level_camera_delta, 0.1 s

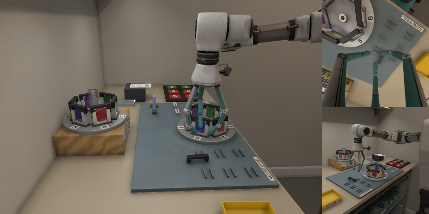R 127 312 603, 0 100 1, 2 1 -100, 38, tips 0 -25 200, 22 13 199, -22 13 200. Base. Camera 414, 0 37 93, 100 0 0

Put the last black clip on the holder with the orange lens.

R487528456499489500499t500501500i499500500m500500500 B500500500
